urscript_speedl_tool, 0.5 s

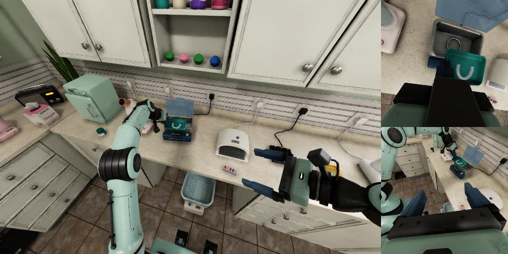R 185 349 177, -69 46 56, 54 -19 82, 94. L -156 550 579, 23 86 46, 97 -20 -12, 3. Camera 707, 0 71 70, 100 0 0

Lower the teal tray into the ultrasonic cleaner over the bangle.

speedl(in_tool([0.000, 0.000, 0.000, 0.00, 0.00, 0.00]), a=5) # right
rq_move(0) # right
speedl(in_tool([0.050, 0.016, 0.034, 0.02, 0.01, -0.03]), a=5) # left
rq_move(255) # left
